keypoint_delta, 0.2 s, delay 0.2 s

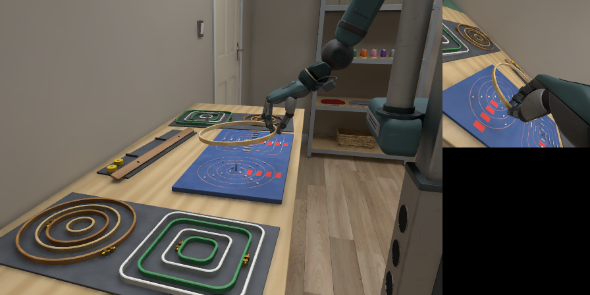R 147 256 858, -11 99 3, -96 -11 25, 0, tips 15 40 124, 21 55 125, 3 55 126. Base. Camera 400, 0 34 94, 100 0 0

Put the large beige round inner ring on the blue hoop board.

R500500501500500499500500499t501514495i499490496m501493497 B476500498
